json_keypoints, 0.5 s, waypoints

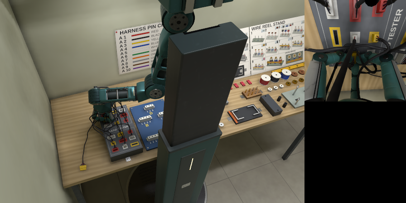R 237 276 831, -5 4 -100, -85 52 6, 9, tips 0 -15 137, 10 6 137, -10 6 136. Base. Camera -630 386 1924, 61 -26 -75, -38 -93 2
{"arm": {"points": [243.3, 270.9, 951.0, 249.7, 268.1, 830.3, 224.9, 283.3, 832.1], "thumb": [0.0, -15.5, 136.9], "index": [9.7, 5.6, 137.0], "middle": [-10.4, 6.0, 135.7]}, "base": [0.0, 0.0, 0.000]}

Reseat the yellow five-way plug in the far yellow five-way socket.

{"arm": {"points": [243.7, 269.2, 955.1, 246.0, 268.9, 834.7, 228.9, 279.2, 836.0], "thumb": [0.0, 1.4, 125.3], "index": [-9.4, -5.4, 119.7], "middle": [7.1, -4.3, 120.2]}}
